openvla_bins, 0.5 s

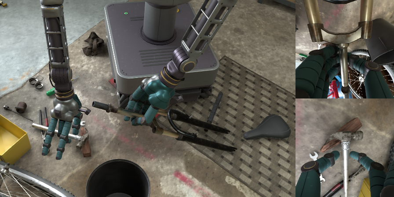R -376 180 1591, -1 82 57, -35 53 -77, 35, tips 0 -33 232, 37 165 206, 0 30 234, -37 166 205. L -50 88 1372, -53 67 52, 18 69 -70, 0, tips 0 11 230, 37 -8 234, 0 -12 235, -37 -3 233. Camera 1402, 7 -64 -76

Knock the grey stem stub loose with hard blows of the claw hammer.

128 128 128 128 128 128 29 128 134 128 128 128 128 128 123 128 128 128 128 128 128 128 128 128 128 0 128 128 128 128 128 128 128 128 128 128 128 128
